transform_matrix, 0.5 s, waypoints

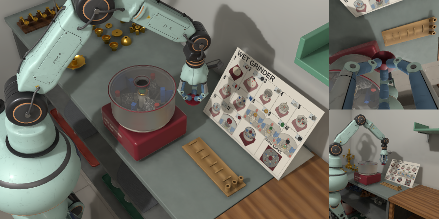R 491 -179 257, 1 -1 -100, -74 -68 0, 12, tips 0 -14 145, 11 7 144, -12 7 145. Base. Camera -258 -1009 1365, 41 55 -73, 80 -60 0
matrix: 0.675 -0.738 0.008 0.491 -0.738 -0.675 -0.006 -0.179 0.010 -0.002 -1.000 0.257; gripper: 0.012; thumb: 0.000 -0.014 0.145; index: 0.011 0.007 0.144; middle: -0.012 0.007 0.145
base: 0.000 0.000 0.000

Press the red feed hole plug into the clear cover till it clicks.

matrix: 0.735 -0.678 0.001 0.428 -0.678 -0.735 0.000 -0.080 0.001 -0.001 -1.000 0.328; gripper: 0.000; thumb: 0.000 -0.001 0.138; index: -0.006 -0.003 0.133; middle: 0.004 -0.003 0.134
